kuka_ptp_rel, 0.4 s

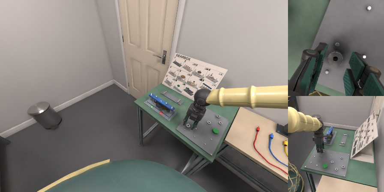R joints 115 17 56 115 -78 -57 -94, 593 64 43, 0 1 -100, 3 -100 -1, 38. Torso joints 655. Camera 115 51 641, 57 45 -69, 63 -78 0

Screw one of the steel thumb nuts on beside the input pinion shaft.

PTP_REL {A1 -0.89, A2 -0.68, A3 -1.10, A4 -0.28, A5 -1.24, A6 1.24, A7 0.65}
